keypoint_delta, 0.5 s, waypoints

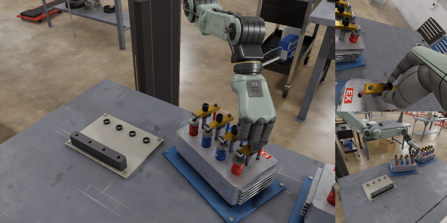R 205 509 545, -3 100 -2, 8 -1 -100, 9, tips 19 36 149, 21 77 150, 8 52 89, -13 49 79. Base. Camera 703, 0 61 79, 100 1 0

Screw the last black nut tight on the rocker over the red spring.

R499500500491500502513501498t500499500i500499500m500500500r500500500 B500500500
